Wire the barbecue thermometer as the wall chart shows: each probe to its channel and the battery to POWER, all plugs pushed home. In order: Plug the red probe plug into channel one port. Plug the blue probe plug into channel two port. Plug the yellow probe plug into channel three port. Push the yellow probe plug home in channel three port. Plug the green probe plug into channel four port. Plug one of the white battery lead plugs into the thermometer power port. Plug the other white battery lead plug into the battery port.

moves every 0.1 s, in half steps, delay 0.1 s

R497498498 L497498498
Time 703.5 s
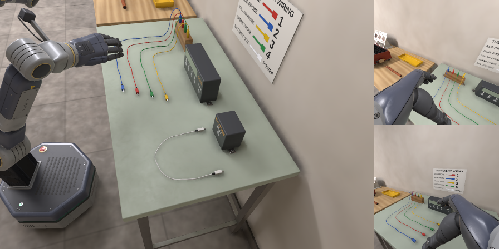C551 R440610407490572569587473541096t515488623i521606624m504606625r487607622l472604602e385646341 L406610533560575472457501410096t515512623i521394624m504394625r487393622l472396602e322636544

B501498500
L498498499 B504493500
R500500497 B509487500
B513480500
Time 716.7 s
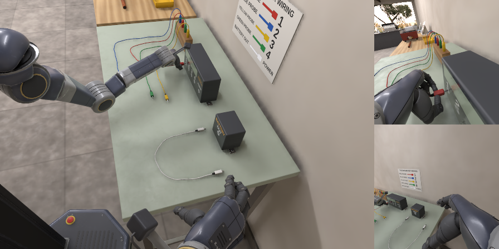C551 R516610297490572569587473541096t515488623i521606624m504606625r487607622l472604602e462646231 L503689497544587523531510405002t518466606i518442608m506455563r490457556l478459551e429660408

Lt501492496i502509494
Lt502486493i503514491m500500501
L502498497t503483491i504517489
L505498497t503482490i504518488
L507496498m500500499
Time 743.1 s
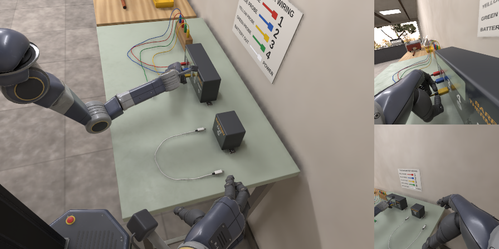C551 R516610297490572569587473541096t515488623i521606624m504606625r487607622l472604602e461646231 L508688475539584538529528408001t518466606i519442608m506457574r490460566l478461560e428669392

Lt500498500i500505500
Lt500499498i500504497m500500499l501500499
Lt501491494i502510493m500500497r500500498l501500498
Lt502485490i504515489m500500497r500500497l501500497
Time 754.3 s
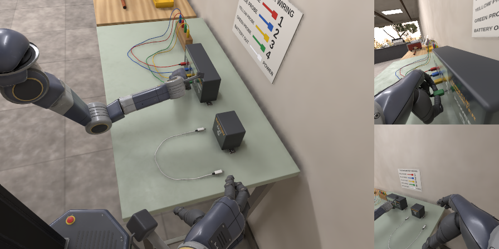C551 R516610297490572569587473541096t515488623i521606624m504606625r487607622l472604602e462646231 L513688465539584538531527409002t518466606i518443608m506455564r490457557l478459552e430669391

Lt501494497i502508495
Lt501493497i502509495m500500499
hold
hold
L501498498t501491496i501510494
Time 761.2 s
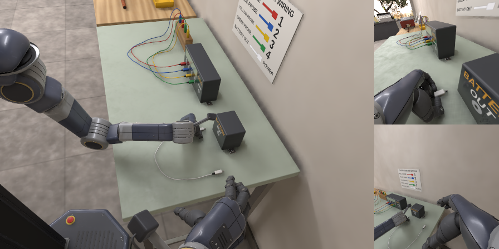C551 R516610297490572569587473541096t515488623i521606624m504606625r487607622l472604602e461646231 L525698404546587514529500404006t517469606i518440608m507457574r490460566l479461560e433672376

Lt500496500i501505500
Lt500500499i500501500
Lt500498498i500503497m500500499l500500499
Lt501495497i501505496m500500497r500500497l500500497
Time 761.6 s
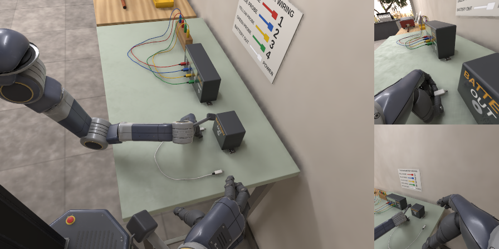C551 R516610296490572569587473541096t515488623i521606624m504606625r487607622l472604602e461646231 L525698404546587514529500404003t518468606i519443609m507457574r490460566l479461560e433672376

Lt501493497i501507496l501500497
Lt500497499i501505498m500500497r500500497
Lt500499499i501503498m500500497r500500497l501499497
Lm500500497
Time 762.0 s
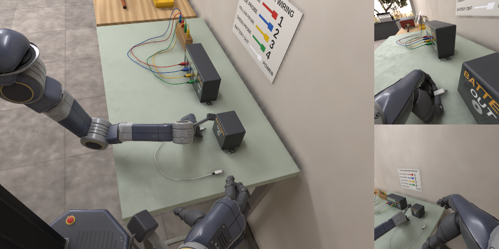C551 R516610297490572569587473541096t515488623i521606624m504606625r487607622l472604602e461646231 L525698404546587514529500404002t518467606i518443608m507457570r490460563l479461556e433672376

L497486500m500500497r500500497
L493462499m500500497r500499498l500499498e508496509
L479442507
L459432516503500500500
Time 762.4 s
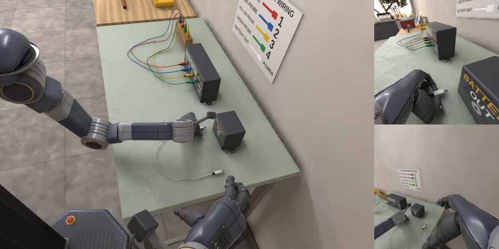C551 R516610297490572569587473541096t515488623i521606624m504606625r487607622l472604602e462646231 L524693404546587514529500404002t518467606i519442608m507457566r491460559l479460553e433672377

L439436528504500501500m500499499r499499499
L424446547506500502500t499498499i500504498m500499498l500499499
L425464566506500502500t499497499i500505498r499499498
L436482584506498502500t500496498i501506497m500499498r500499498l500499499
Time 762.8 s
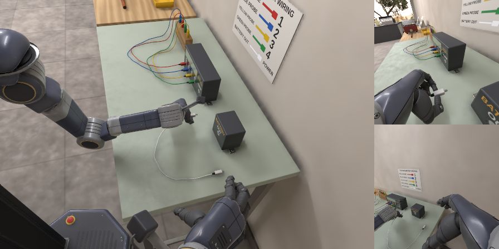C551 R516610296490572569587473541096t515488623i521606624m504606625r487607622l472604602e462646231 L508679414546587517529504404002t518466606i518442608m507456564r490458558l479459552e424675377

L458498597506498502500i501507497l500500499
L486514604507500501500i501506497r500499499
L513526597506500502500i501507496r500499499
L535532581506500502500t500495497
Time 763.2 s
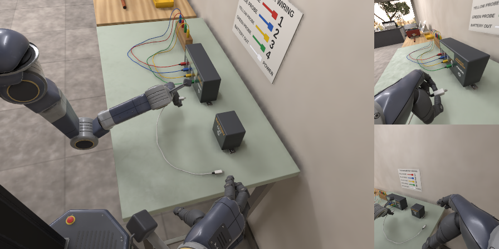C551 R516610297490572569587473541096t515488623i521606624m504606625r487607622l472604602e462646231 L504681434544587521529508405003t518466606i518442608m507455563r490457557l478458551e422675380

L543530562
L540524547e528484530
L529516531
L516508515
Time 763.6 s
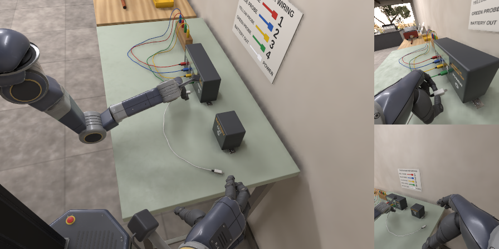C551 R516610297490572569587473541096t515488623i521606624m504606625r487607622l472604602e462646231 L513688447543587523529510405003t518466606i518442608m507455563r490457556l478458551e427672385

L506504505t500496498
L502500501t500499499i501504498
hold
Lm500501501r500500501l500500501
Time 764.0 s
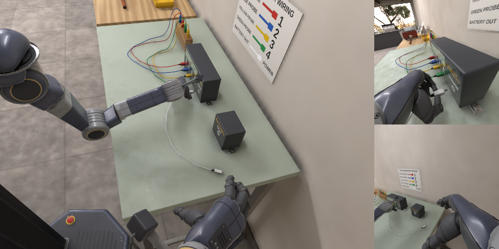C551 R516610297490572569587473541096t515488623i521606624m504606625r487607622l472604602e462646231 L514688448544587523529510405003t518466606i518442608m507455563r490457556l478458551e428672386

hold
Lm500501502r500501501
hold
L498498499
hold
L500498497
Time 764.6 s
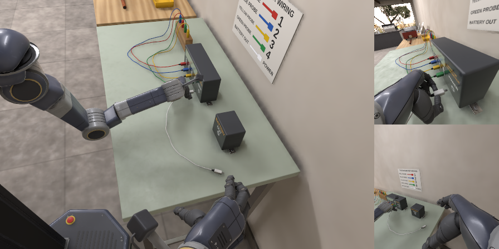C551 R516610297490572569587473541096t515488623i521606624m504606625r487607622l472604602e462646231 L514688448544587523529510405002t518466606i519442608m507456565r490458557l478458552e428672386

hold
hold
hold
L504498501
L512498502500498500500
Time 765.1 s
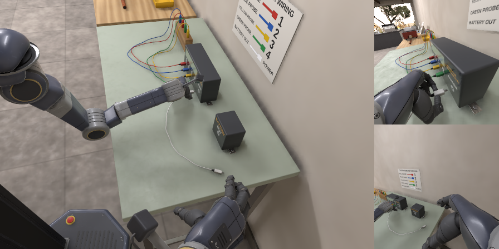C551 R516610297490572569587473541096t515488623i521606624m504606625r487607622l472604602e462646231 L514688448544587523529510405002t518466606i519442608m507456565r490458557l478458552e429671386

L512500502
L510498500
L509498502
L508498503
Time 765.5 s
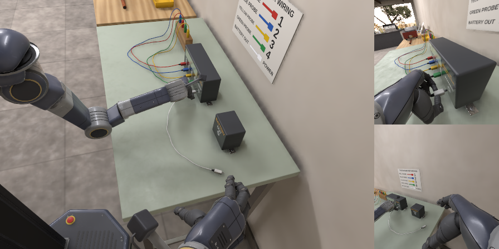C551 R516610297490572569587473541096t515488623i521606624m504606625r487607622l472604602e462646231 L517688448543587523530510405002t518466606i519442608m507456565r490458557l478458552e431670387

L506498502
L507498501
Lt499499499
Li501505497m500499499
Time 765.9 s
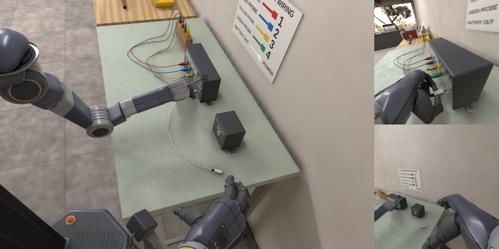C551 R516610297490572569587473541096t515488623i521606624m504606625r487607622l472604602e462646231 L518688449543587523530510405002t518466606i519442608m507456565r490458557l478458552e432669387

Lt500498499i501506497r500499499
Lt500497498i501506496m500499498l500500499
Lt500496498i501507496
Lt500495498i501508496
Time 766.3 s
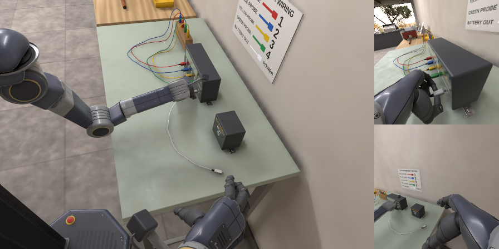C551 R516610297490572569587473541096t515488623i521606624m504606625r487607622l472604602e462646231 L519688449543587523530510405003t517466606i518442608m507455563r490457557l478458551e432669387

Lr500500499
hold
Lt501493496i502510494
Lt502487493i503515490
L501498498t502485491i504517488
L503496500t502483491i504519488
hold
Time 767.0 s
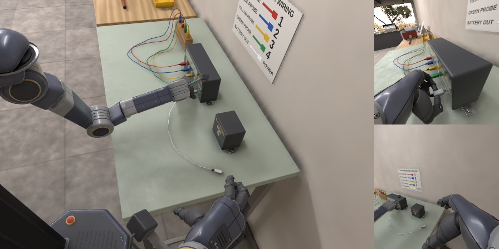C551 R516610297490572569587473541096t515488623i521606624m504606625r487607622l472604602e462646231 L519688449543587523530510405002t517466606i519442608m507455563r490457556l478458551e433669387

L506498499
L507498498
L508496499
L511496499
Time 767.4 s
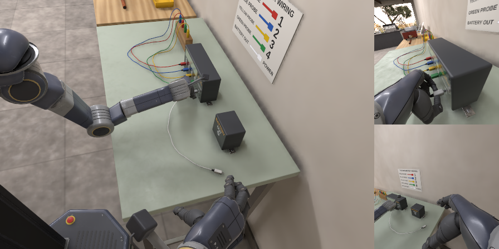C551 R516610297490572569587473541096t515488623i521606624m504606625r487607622l472604602e462646231 L519688449543587523530510405002t517466606i518443608m507455563r490457556l478458551e433669388

L511496499
L514496498
L514496498
L514496498
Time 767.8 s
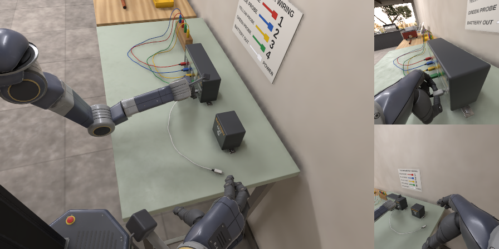C551 R516610297490572569587473541096t515488623i521606624m504606625r487607622l472604602e462646231 L520688449543587523531510405002t515466606i518442609m507455563r490457556l478458551e434668388

L514496498
L514496498
L514496498
L517496498
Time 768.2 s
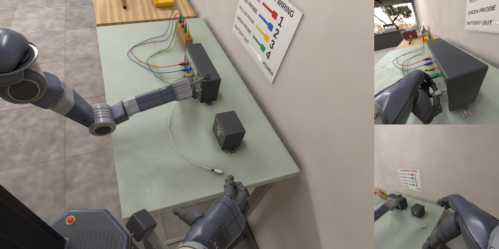C551 R516610297490572569587473541096t515488623i521606624m504606625r487607622l472604602e462646231 L521688450543587523531510405002t515466606i518442609m507455563r490457556l478458551e435668388

L517496498
L515496497
L514496498t505483490i504519486
hold
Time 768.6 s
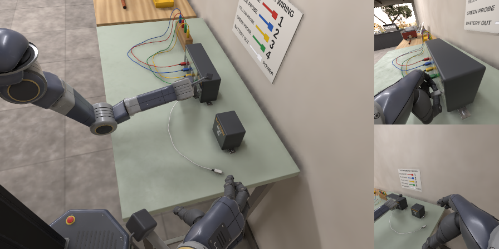C551 R516610297490572569587473541096t515488623i521606624m504606625r487607622l472604602e462646231 L522688450543587523531510405002t515466606i518442609m507455563r490457556l478458551e436667389

hold
hold
hold
L504496498t503491496i502511494
L500496500t500501500i500501500
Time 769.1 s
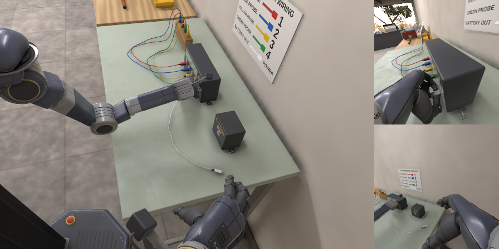C551 R516610297490572569587473541096t515488623i521606624m504606625r487607622l472604602e462646231 L522688450543587523531510405002t516466606i519442609m507455563r490457556l478458551e436667389

Lt500502500i500498500
L501494498t499503501i499497500
L500486497t500504500i499496499
L498476496t500507500i499491499m500501503r500501502l500500501
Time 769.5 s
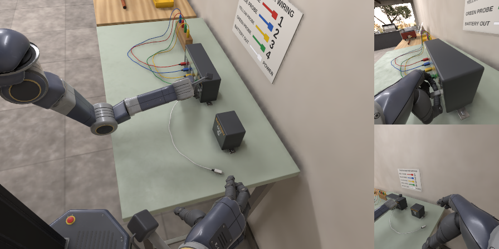C551 R516610297490572569587473541096t515488623i521606624m504606625r487607622l472604602e462646231 L523687450543587523530510405006t515468607i519440609m507455563r490457556l478458551e436667389

L492462491t501506500i498491499m500501506r500503503l501503503
L485454483m500502507r500502506l501502505
L486456456498504499500t501501500i499499500m500501507r500501504l501501503
L492464430498508499500t501500500l500500502
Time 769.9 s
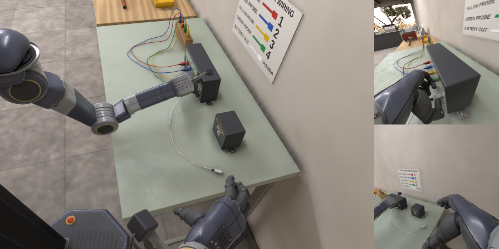C551 R516610297490572569587473541096t515488623i521606624m504606625r487607622l472604602e462646231 L521678445544587522529510405016t516475607i517431608m507457571r490460561l479461555e436668388

L498476409497512500500m500500503r500500502l500500502
L504486396497516500500
L506490393497518500500r500500502e492508481
L505492394497520500500r500500502l501500502
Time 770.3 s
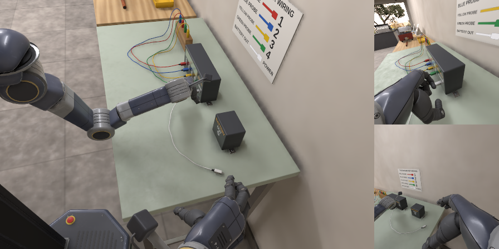C551 R516610297490572569587473541096t515488623i521606624m504606625r487607622l472604602e462646231 L521675426546587517520508402015t517475607i517432608m507457574r490460563l478461557e434670382

L508496394494520501500r500500502
L512502395494522501500r500500502l500500502
L515512397496522499500l500500501
L517522398496522499500
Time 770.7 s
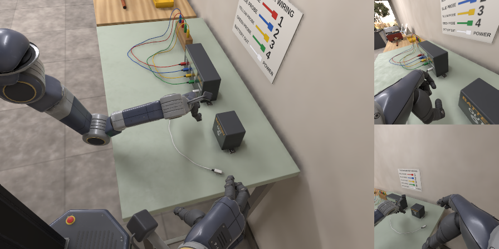C551 R516610297490572569587473541096t515488623i521606624m504606625r487607622l472604602e461646231 L524674402548588507504505400015t517475607i517432608m507457574r490460566l479461559e433672378

L522528402494522501500
L525534405494520501500
L525536405496520499500e510496490
L524536409497518500500
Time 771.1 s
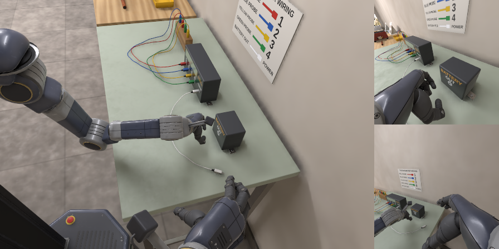C551 R516610296490572569587473541096t515488623i521606624m504606625r487607622l472604602e461646231 L530682377548588495486502401015t517475607i517432608m507457574r490460566l479461559e433672374

L521530419497514500500
L516524431496510499500
L511520447498508499500
L508514461
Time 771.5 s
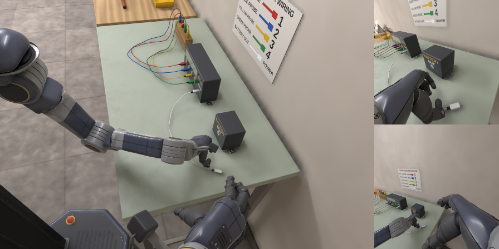C551 R516610296490572569587473541096t515488623i521606624m504606625r487607622l472604602e461646231 L534689362547587490478500402015t517475607i517432608m507457574r490460566l479461559e436671371

L503506480
L501500493
hold
hold
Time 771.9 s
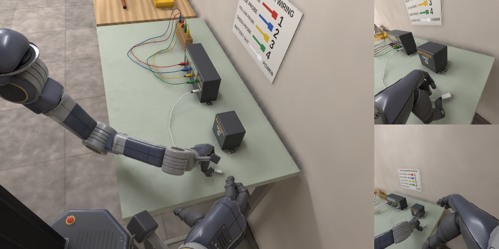C551 R516610296490572569587473541096t515488623i521606624m504606625r487607622l472604602e461646231 L535690359547587489477500403015t517475607i517432608m507457574r490460566l479461559e437670370

hold
hold
hold
L498500503
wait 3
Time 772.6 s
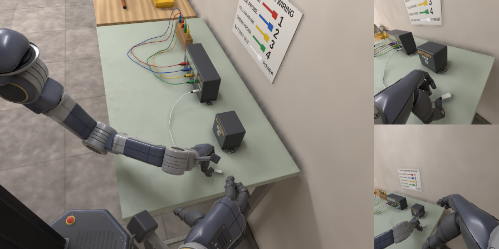C551 R516610296490572569587473541096t515488623i521606624m504606625r487607622l472604602e461646231 L535690359547587489477500403015t517475607i517432608m507457574r490460566l479461559e437670370

L512520497500508500500t501495500i501505500
L523540493500514500500
L519538495498510499500i501505500
L510526497498504499500t500498500i500505500
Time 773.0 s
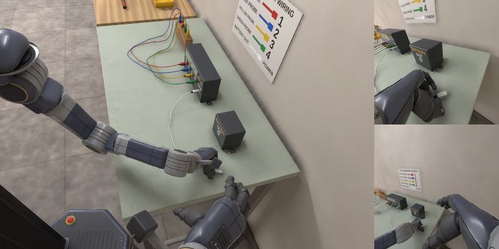C551 R516610296490572569587473541096t515488623i521606624m504606625r487607622l472604602e461646231 L539696358546587486471500404008t518470607i518437608m507457574r490460566l479461559e437670370

L502514501i500505500
Lt500498500i501505500
L497500500t500497500i501505500
Lt500496500i501505500
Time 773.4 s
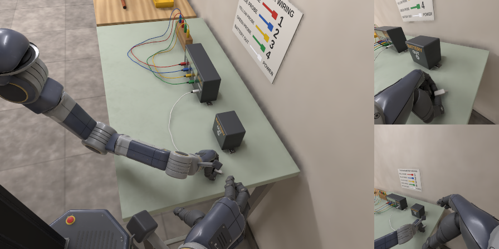C551 R516610296490572569587473541096t515488623i521606624m504606625r487607622l472604602e461646231 L540698357547587486471500404003t518468607i519443608m507457574r490460566l479461559e437670370

Lt500500499i500501499
Lt500497498i500503497m500500499r500500499l500500499
Lt500494497i501506496m500500497r500500497l501500497
Lt500496498i501503498
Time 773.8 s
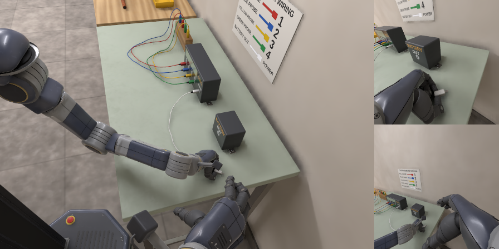C551 R516610296490572569587473541096t515488623i521606624m504606625r487607622l472604602e461646231 L540698357546587486471500404002t518467606i519443608m507457572r490460565l479461558e437670370

Lt500499499m500500497r500500497l501500497
Li500503498m500500497r500500497l500500498
L499496502m500500497l500500498
L496478502500496500500m500500497r500500497l500499498
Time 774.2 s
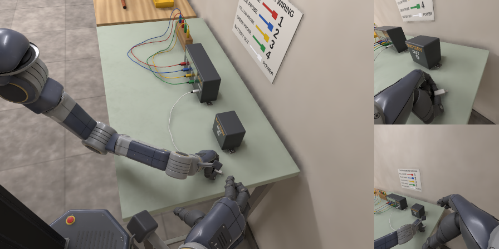C551 R516610296490572569587473541096t515488623i521606624m504606625r487607622l472604602e461646231 L540698357546587486471500404002t518467606i518443608m507457568r491460561l479461555e437670370

L495456506503492500500
L488448518503482500500m500499498r499499498
L476450537504472501500
L466462555507466501500t500498499r500499499l500499499
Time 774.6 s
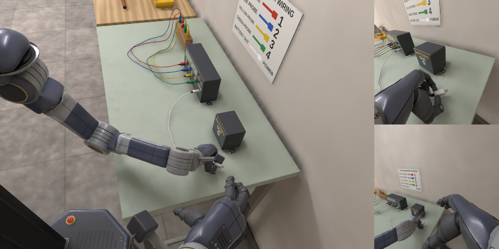C551 R516610296490572569587473541096t515488623i521606624m504606625r487607622l472604602e461646231 L537688362548588494483502401002t518467606i518443608m507456566r490459559l479460554e440669370

L462478567507460501500i501504498m500499498r500499499
L460490573507458501500t500497498i501505497r500499498l500499498
L463496573508458499500t500496498i501506497e504498511
L471502572507464501500i501507497m500500499r500499498
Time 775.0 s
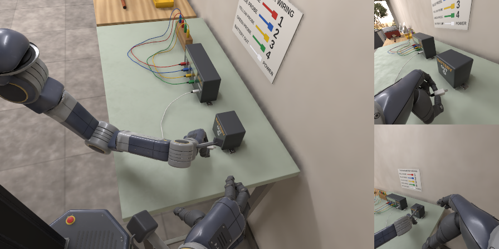C551 R516610296490572569587473541096t515488623i521606624m504606625r487607622l472604602e461646231 L529685378547587513514508401003t518466606i518442608m507455564r490458557l478459552e440669371

L486504568506470499500t500495497i502508496
L506510553503482500500t499497498i501505497m500500499r500499499
L519514533502492501500t499499499i500503498
L520510516m500500501r500500501
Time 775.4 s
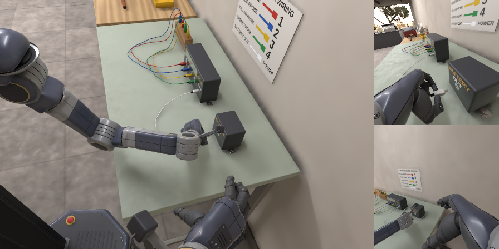C551 R516610297490572569587473541096t515488623i521606624m504606625r487607622l472604602e462646231 L530688390543587523529510405003t518466606i518442608m507455563r490457556l478458551e442667373

L513506506i501504498l500500501
hold
hold
hold
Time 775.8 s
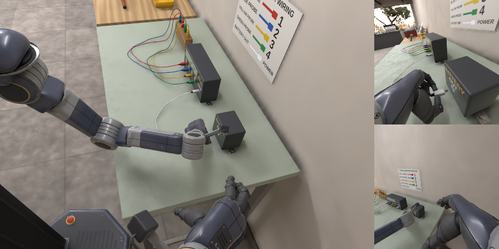C551 R516610296490572569587473541096t515488623i521606624m504606625r487607622l472604602e461646231 L531688391543587523529511405003t518466606i519442608m507455564r490458557l478458552e444667373

L506500502501494498500
L515500504501490498500
L516498502500492500500
L512498502500494500500
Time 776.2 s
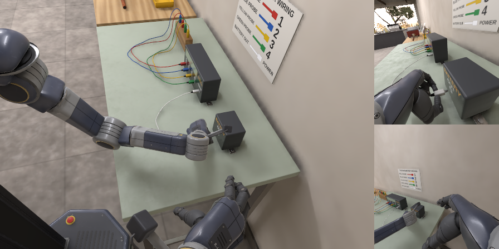C551 R516610296490572569587473541096t515488623i521606624m504606625r487607622l472604602e461646231 L534688391543587525534511406003t518466606i519442608m507455564r490458557l478458552e447664372

L509498502
L508498503498498499500
L508498503
L508498503m500501501r500500501
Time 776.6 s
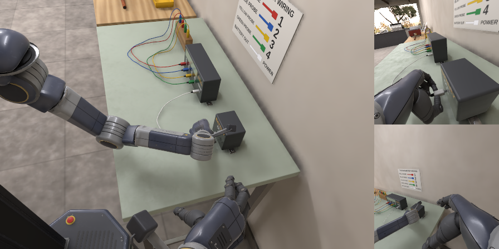C551 R516610296490572569587473541096t515488623i521606624m504606625r487607622l472604602e461646231 L536688392542587526536510407002t517466606i519442608m507455564r490458557l478458552e449663371

Lt501498499i501505497r499500500
Li501506497m500500499l501500499
Lt502497498r500499499
Lt502496498i501507496r500499499l500500499
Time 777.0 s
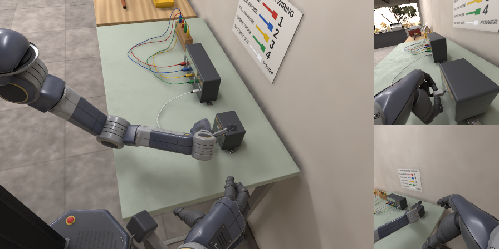C551 R516610296490572569587473541096t515488623i521606624m504606625r487607622l472604602e461646231 L536688392542587526536510407002t517466606i519442608m507455564r490458557l478458552e450662371

Lt502495498i501508496
Lm500500499r500500499
hold
hold
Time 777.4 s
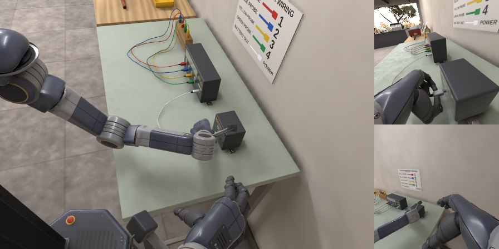C551 R516610296490572569587473541096t515488623i521606624m504606625r487607622l472604602e461646231 L536688392542587526536510407002t517466606i518442608m507455563r490457556l478458551e450662371

L488498498
L478498495
L478500495t501496497i501507496
L487500497t500498499i501504498
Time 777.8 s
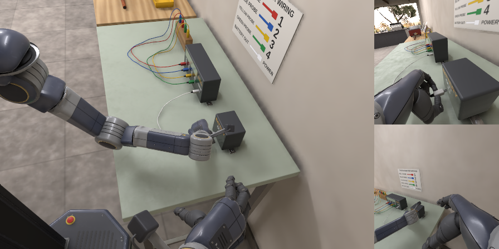C551 R516610297490572569587473541096t515488623i521606624m504606625r487607622l472604602e462646231 L534688391543587526536510407002t518466606i518443608m507455563r490457556l478458551e447664371

L493500499t500499499m500500501
Lr500500501l501500501
L497498500m500500502
hold
hold
